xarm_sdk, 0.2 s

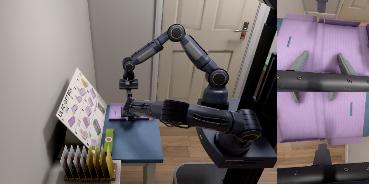R 557 -241 47, 0 7 -100, 100 2 0, 0. L 543 -116 17, 1 -65 -76, -100 -1 0, 70. Base. Camera 530 928 880, -2 -83 -56, -100 2 1
right.set_servo_cartesian([557.4, -241.3, 46.9, -179.8, -4.3, 91.1])
right.set_gripper_position(0)
left.set_servo_cartesian([542.5, -116.3, 16.8, -179.8, -40.5, -89.3])
left.set_gripper_position(541)
base.move(0.0, 0.0, 0.0)

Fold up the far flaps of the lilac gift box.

right.set_servo_cartesian([581.0, -265.9, 30.3, -180.1, -13.0, 90.6])
left.set_servo_cartesian([541.4, -117.1, 11.3, -179.9, -40.1, -89.3])
left.set_gripper_position(544)
